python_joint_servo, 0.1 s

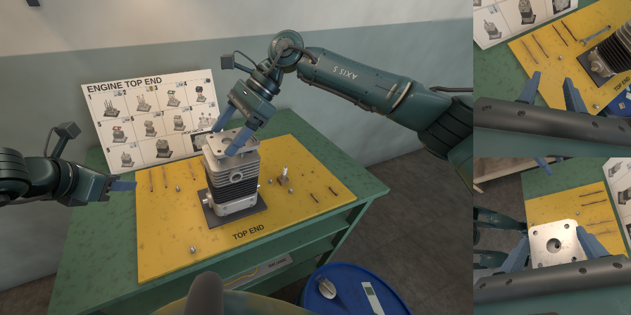R joints 88 32 -76 86 -62 78 -51, 479 -27 248, -16 61 -77, 97 26 0, 81. L joints 93 74 -100 131 -119 48 38, 453 210 166, 58 -34 -74, -50 -86 0, 40. Torso joints 377. Base. Head -7 41. Camera 113 -10 512, 75 -9 -66, -12 -99 0
right.servo_j([1.528, 0.563, -1.325, 1.505, -1.090, 1.353, -0.896])
right.gripper.move(0.081)
left.servo_j([1.625, 1.286, -1.750, 2.290, -2.069, 0.841, 0.664])
left.gripper.move(0.040)
torso.move(0.377)
base.move(0.000, 0.000, 0.000)
head.move(-0.124, 0.720)

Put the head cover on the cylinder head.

right.servo_j([1.526, 0.562, -1.326, 1.506, -1.094, 1.348, -0.895])
right.gripper.move(0.072)
left.servo_j([1.625, 1.287, -1.750, 2.290, -2.069, 0.840, 0.663])
